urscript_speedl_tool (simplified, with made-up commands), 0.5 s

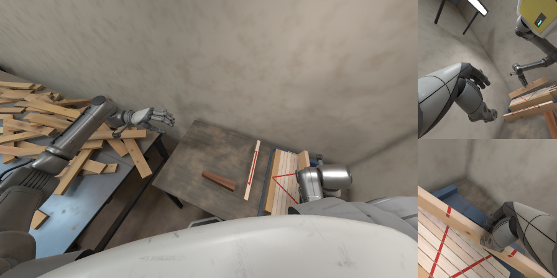R 482 664 189, -17 97 15, 96 20 -21, 14, tips 16 36 134, 24 66 136, 6 65 135, -11 64 131. L -189 481 404, 79 60 -7, -61 80 -1, 63, tips 12 -11 134, 25 -90 135, 6 -90 136, -11 -90 131. Base. Head -10 54. Camera 804, 0 81 58, 100 0 0

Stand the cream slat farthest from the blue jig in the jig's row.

right: speedl(in_tool([-0.003, 0.045, 0.019, 0.01, 0.04, 0.22]), a=5)
right: rq_move(255)
right: set_thumb([-0.002, 0.000, 0.000])
right: set_index([0.000, 0.000, 0.000])
right: set_middle([0.000, 0.000, 0.000])
right: set_ring([-0.001, -0.002, -0.001])
left: speedl(in_tool([0.000, 0.000, 0.000, 0.00, 0.00, 0.00]), a=5)
left: rq_move(102)
left: set_thumb([0.000, 0.000, 0.000])
left: set_index([0.000, 0.000, 0.000])
left: set_middle([0.000, 0.000, 0.000])
left: set_ring([0.000, 0.000, 0.000])
set_base([0.000, 0.000, 0.000])
set_head([0.00, 0.00])
